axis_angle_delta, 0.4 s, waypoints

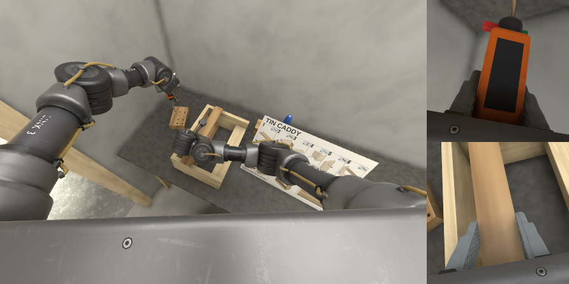R 537 41 143, 62 -26 -74, -46 -89 -7, 44. L 809 218 221, 72 26 -64, -34 94 0, 42. Base. Camera 119 -2 765, 53 -2 -85, -3 -100 0

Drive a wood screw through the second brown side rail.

right position: 0.0 0.0 -0.1; rotation: 0.47 -0.88 0.11 0.1; gripper: 6.8
left position: 0.0 0.0 0.1; gripper: 3.2
base: 0.0 0.0 0.0
